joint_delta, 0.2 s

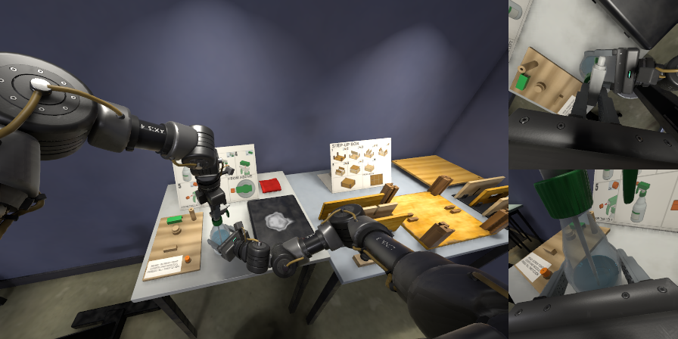R joints 58 21 -114 101 36 -41 -121, 555 27 899, 74 58 -33, 62 -79 0, 75. L joints 119 -6 -133 86 -44 32 -63, 549 22 1039, -1 -1 -100, -92 -40 1, 17. Torso joints 793. Base. Camera 135 -20 1505, 79 -18 -58, -23 -97 0

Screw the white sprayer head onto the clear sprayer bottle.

R504503498499489513507494 L501499497500503500489483 B500500500
